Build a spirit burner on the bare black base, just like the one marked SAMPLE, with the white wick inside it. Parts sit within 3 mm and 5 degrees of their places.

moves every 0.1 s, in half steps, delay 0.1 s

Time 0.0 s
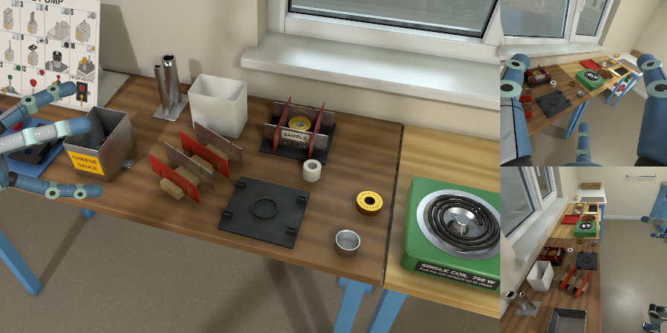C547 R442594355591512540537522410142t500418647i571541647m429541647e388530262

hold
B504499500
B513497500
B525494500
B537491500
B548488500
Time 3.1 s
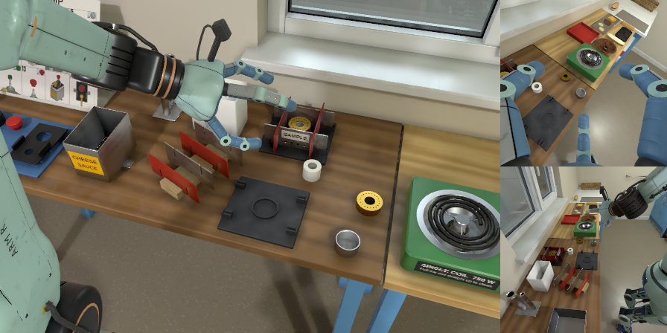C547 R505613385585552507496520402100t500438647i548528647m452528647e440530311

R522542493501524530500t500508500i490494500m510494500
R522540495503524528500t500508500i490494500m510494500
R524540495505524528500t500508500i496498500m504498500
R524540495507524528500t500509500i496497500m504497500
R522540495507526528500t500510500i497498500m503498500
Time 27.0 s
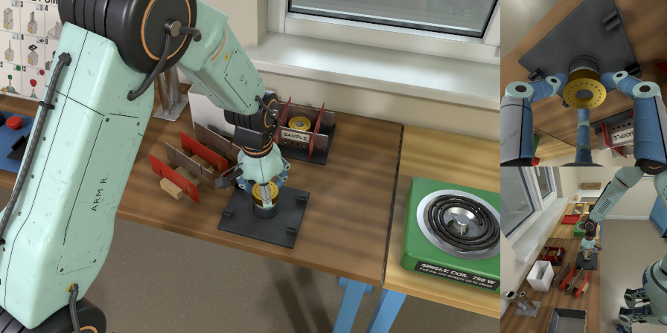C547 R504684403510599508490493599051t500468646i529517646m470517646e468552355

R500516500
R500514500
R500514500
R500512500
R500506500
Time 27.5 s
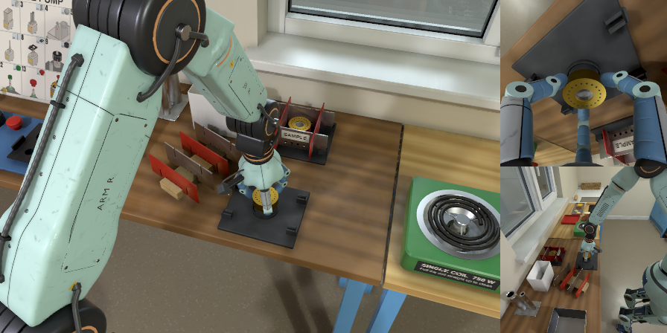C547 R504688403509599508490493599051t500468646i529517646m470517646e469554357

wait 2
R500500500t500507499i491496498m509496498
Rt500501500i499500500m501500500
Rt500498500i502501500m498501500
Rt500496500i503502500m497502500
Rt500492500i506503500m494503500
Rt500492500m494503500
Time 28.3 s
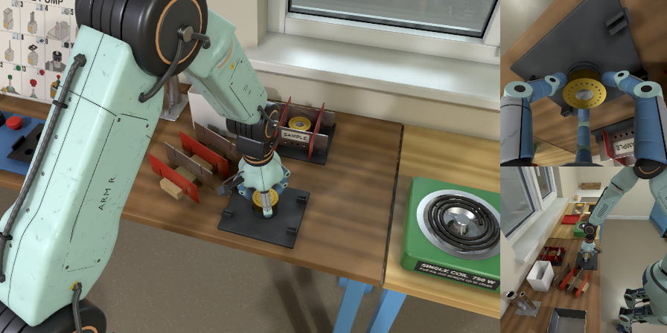C547 R504689403509599508490493599057t500465647i532519647m468519646e469554357

Rt500495500i503502500m497501500
hold
hold
hold
R500478500500502500500t500512500i490494500m510494500
R496454504502506500500
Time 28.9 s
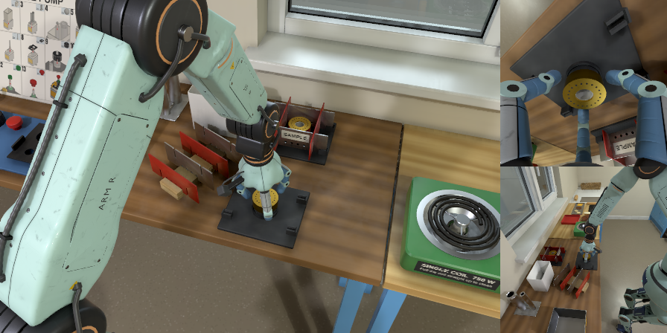C547 R504687403510599508491493599063t500461647i534520647m465520646e469553356

R485446522508516500500t500512500i490494500m510494500
R473448543514526500500t500513500i489494500m510494500
R467456553518530499500t500511500i490494500m510494500
R466464555522530499500t500502499i497498499m503499499
R464474557524528503500t500506497i491495496m509495496
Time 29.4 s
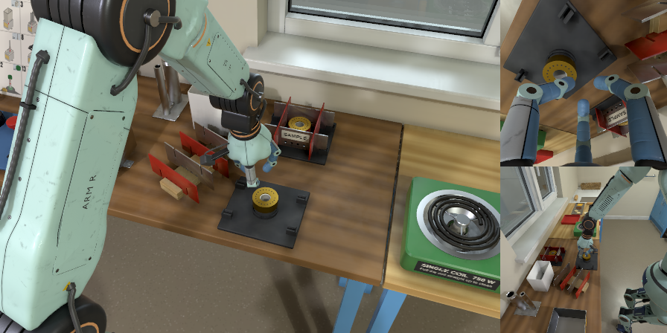C547 R498675413513598517510482598029t500479647i520511647m479511647e462548352

R462484561522528505500t500502499i498499499m502499499
R460492565518530509500t500507499i492496498m507496498
R458498569516530514500t500509497i489494495m510494496
R456502571512530514500t500511495i487492493m513493493
R456502573510530514500t500497501i503501502m497502502
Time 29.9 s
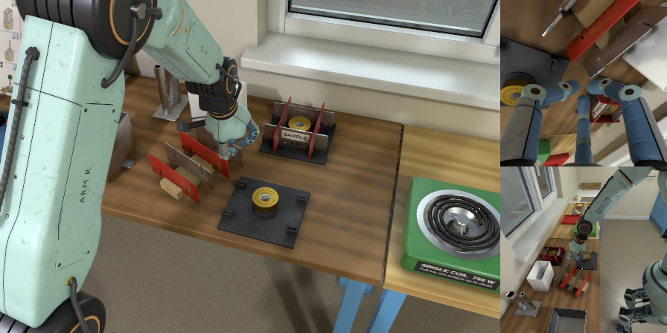C547 R486672433513594530542467585004t500489642i507504641m491505641e457549357

R458504569510530514500t500492504i509505505m492505505
R462506563508528514500i510506506
R467506551506522510500
R477504535504516506500
R489502518
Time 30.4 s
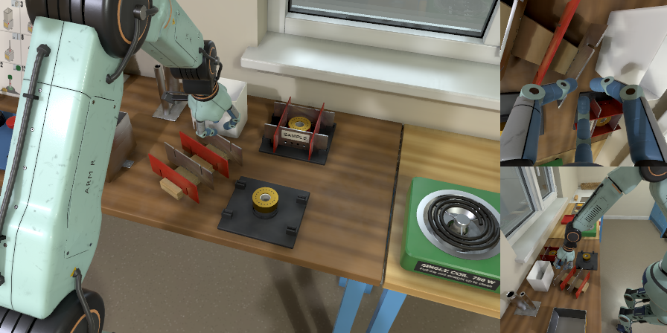C547 R477673449511594534564467570022t500481646i516509647m484510646e454555365

R498500506502502502500
hold
R500500498
R500502498498500502500
R502514502488500508500
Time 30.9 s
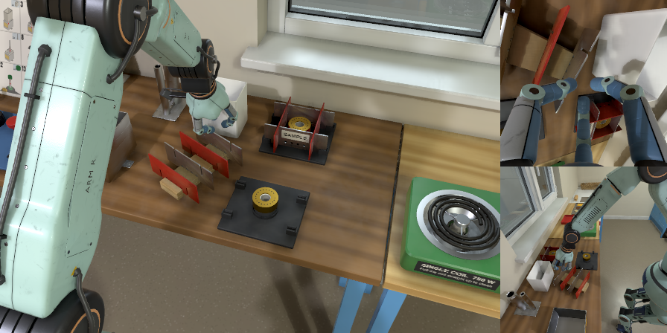C547 R477673449510594534565468569022t500481646i517510647m483510646e454555366

R502526504478498517500
R502532506475498523500
R502532504477498523500
R500530502484498514500
R500528500
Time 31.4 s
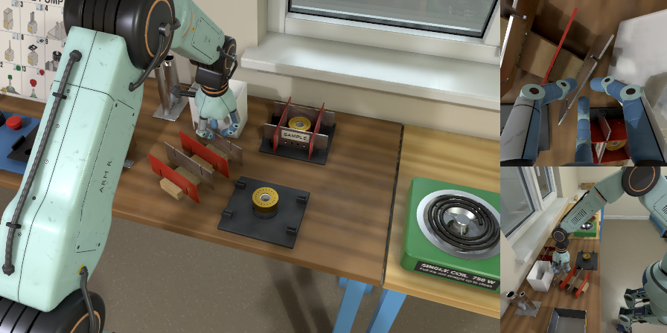C547 R477681450494599515567493574022t500481646i517510647m483510646e459566374

R500518500
hold
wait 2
Rt500505500i495497500m503498500
hold
Rt500505500i495497500m503498500
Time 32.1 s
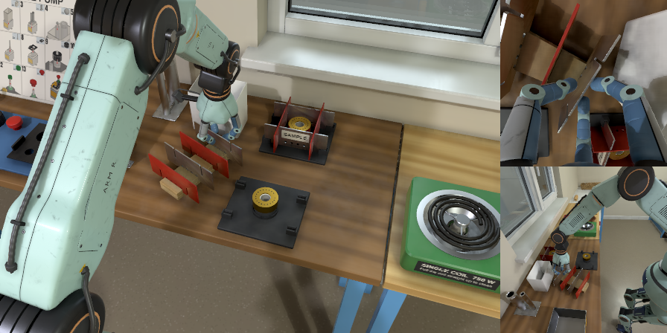C547 R477684450493599515567493574019t500483647i515509647m484509646e460567375

Rt500505500i495497499m504498500
Rt500505500i495497499
Rt500505500i495497500m504498500
Rt500500499m504498500
Rt500499500i495497500
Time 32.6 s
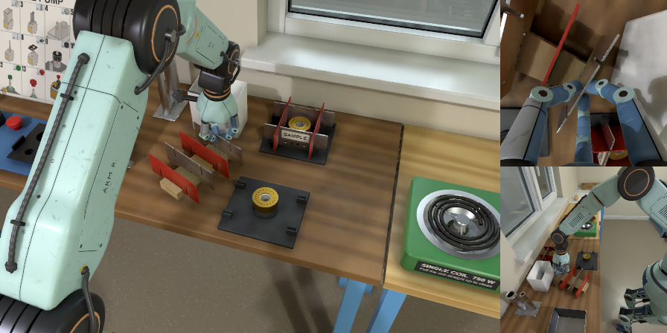C547 R477684450494599515567493574007t500490647i509506647m489507646e460567375

Ri495496499m504497500
Rm504497500
Rm504497500
Rt500505497i494496496m505497497
Rt500513493i484490489m514492490
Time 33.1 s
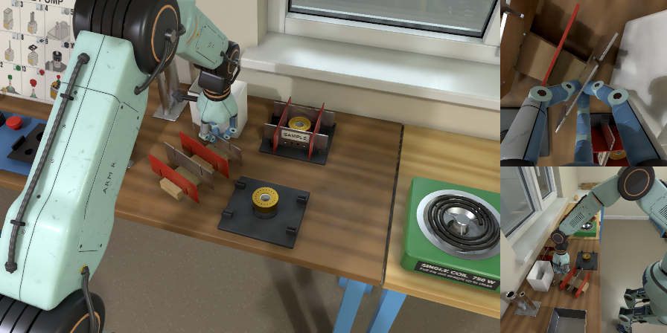C547 R477684450494599515567493574003t500487647i506504648m493504648e460567375

Rt500520488i475486480m523487481
R500492500t500522487i473484477m525486479
R500476500
R506460492502498498500m524487481
R515454482504494496500
